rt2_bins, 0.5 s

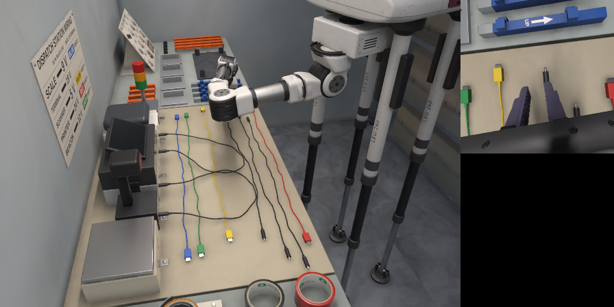R 391 -485 890, -9 -42 -90, -98 22 -1, 23. Base. Camera 1072 865 1649, -38 -72 -57, -88 48 -2

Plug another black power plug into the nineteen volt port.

0 116 118 119 127 129 103 202 128 128 128
